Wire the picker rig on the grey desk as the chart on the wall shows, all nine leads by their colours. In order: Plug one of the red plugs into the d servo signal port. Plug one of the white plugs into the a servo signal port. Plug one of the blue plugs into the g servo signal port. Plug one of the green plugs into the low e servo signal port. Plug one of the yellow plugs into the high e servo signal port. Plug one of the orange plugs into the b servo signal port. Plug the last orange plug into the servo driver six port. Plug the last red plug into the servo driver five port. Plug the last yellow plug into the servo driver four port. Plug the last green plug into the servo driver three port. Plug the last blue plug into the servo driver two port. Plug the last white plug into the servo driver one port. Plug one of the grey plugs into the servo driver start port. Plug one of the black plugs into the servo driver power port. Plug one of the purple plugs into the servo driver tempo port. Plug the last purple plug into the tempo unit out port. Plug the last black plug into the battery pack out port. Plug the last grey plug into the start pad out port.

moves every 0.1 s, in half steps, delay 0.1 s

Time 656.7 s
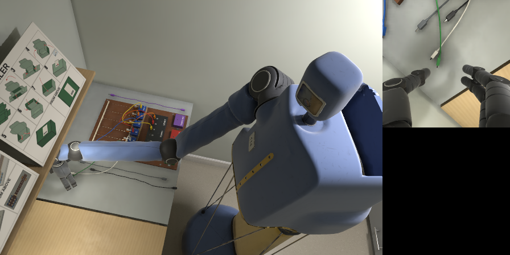C556 R386873408499600500561500420072t500452677i515547678m485547678e516816423

R510536498
R508534500
R510528498
R510518498
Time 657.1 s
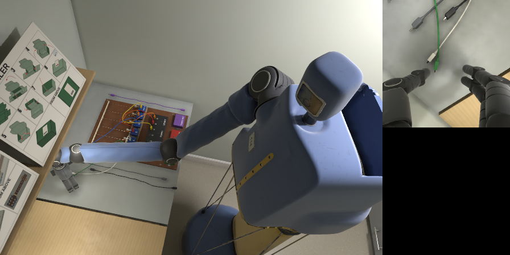C556 R387881408501600501561500421072t500452677i515547678m485547678e517817424

R513506498
R517500496
R517498494
R514496494
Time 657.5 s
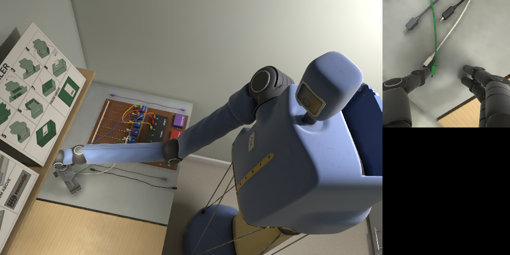C556 R390883408500600501561500421072t500452677i515547678m485547678e520819424

R510492493
R509494490
R511496488
R511498488
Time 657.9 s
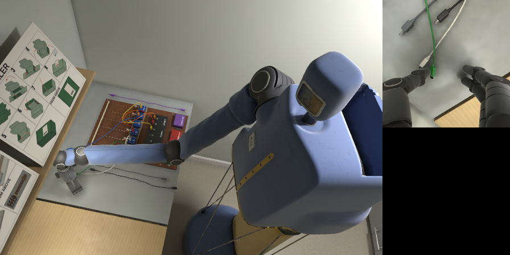C556 R391883407500600501561500421072t500452677i515547678m485547678e521820423

R509500487
R511500485
R511500483
R509496484
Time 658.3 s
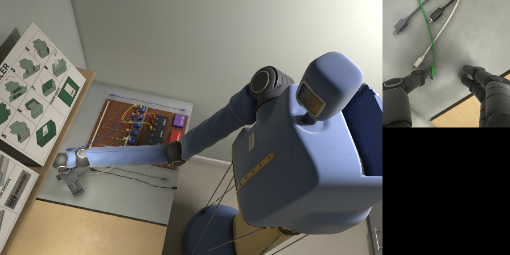C556 R393883404500600501561500421072t500452677i515547678m485547678e523821422

R505490491
R500484500500498500500t500504494i500496494m500496494
R490482507500490500500t500509488i500488482m500488482
R481480512500482500500t500511483i500488483m500488483
